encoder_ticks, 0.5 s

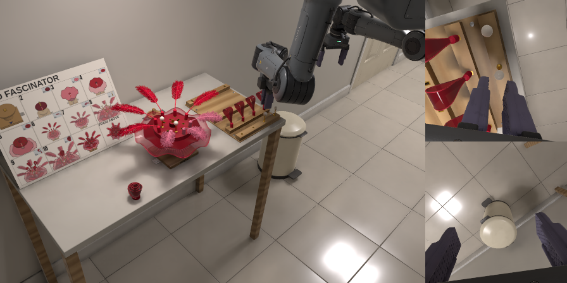R joints 16 -4 -14 73 4 -89 11, 510 -126 962, 0 0 -100, 0 100 0, 94. L joints -13 10 -5 97 -46 -79 147, 328 219 905, 3 1 -100, -100 -8 -3, 20. Torso joints 679. Base. Camera -804 737 1703, 75 -21 -63, -23 -97 5
2225,2001,1883,2884,2094,1030,2173,94,1904,2159,1996,3153,1526,1151,3721,20,679,0,0,2048

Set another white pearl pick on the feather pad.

2225,2000,1884,2884,2094,1030,2172,94,1916,2158,1988,3126,1534,1154,3718,20,679,0,0,2048
